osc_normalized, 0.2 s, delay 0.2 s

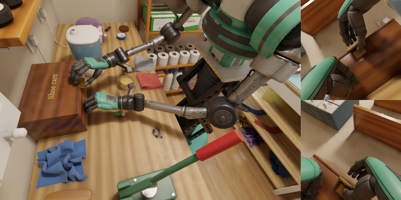R 626 -23 143, 72 37 -59, 52 27 81, 36, tips 15 22 124, 21 72 125, 4 73 126, -13 73 122, -27 75 109. L 615 42 59, 79 -13 -60, -60 10 -80, 0, tips 13 -43 122, 22 -50 125, 4 -50 125, -13 -50 121, -27 -53 110. Base. Camera 509 480 614, -24 -58 -78, -96 26 10

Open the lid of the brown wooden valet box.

[0.004, 0.001, -0.002, 0.000, 0.000, 0.000, 0.24, 0.000, 0.000, 0.000, 0.000, 0.000, 0.000, 0.000, 0.000, 0.000, 0.000, 0.000, 0.000, 0.000, 0.000, 0.000, 0.000, 0.000, 0.000, 0.000, 0.000, 0.000, 1.00, 0.000, 0.000, 0.000, 0.000, 0.000, 0.000, 0.000, 0.000, 0.000, 0.000, 0.000, 0.000, 0.000, 0.000, 0.000, 0.000, 0.000, 0.000]
